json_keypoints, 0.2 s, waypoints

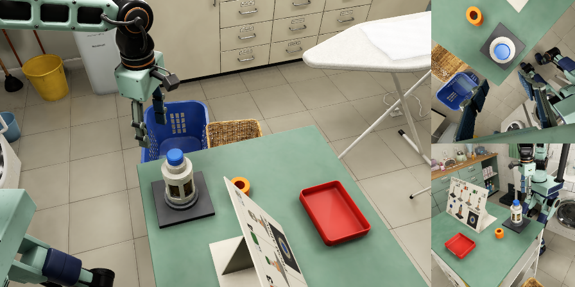R 418 251 1099, -1 0 -100, -33 -94 0, 70. Camera 588 -320 1652, -3 69 -73, 100 2 -2
{"arm": {"points": [419.5, 250.8, 1219.2, 432.8, 293.9, 1099.2, 403.3, 208.7, 1099.3]}}

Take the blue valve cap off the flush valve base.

{"arm": {"points": [449.2, 231.5, 1224.2, 463.5, 274.2, 1104.2, 433.2, 189.3, 1104.3]}}
